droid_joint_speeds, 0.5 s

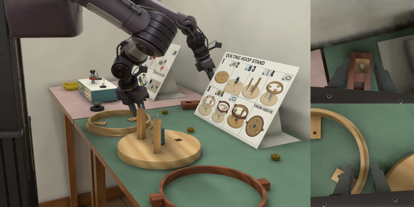R joints 59 7 -107 98 -46 -48 -66, 320 133 74, 28 31 -91, 74 -67 0, 30. L joints 80 42 -115 48 -35 8 -74, 687 424 121, 43 -1 -90, -1 -100 0, 42. Torso joints 877. Base. Camera 218 -1120 471, 12 95 -27, 99 -13 0

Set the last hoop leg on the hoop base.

[0.00, 0.00, 0.00, 0.00, 0.00, 0.00, 0.00, 0.73, -0.12, -0.18, -0.01, -0.32, 0.06, 0.14, -0.02, 0.91, 0.000, 0.000, 0.000, 0.000]
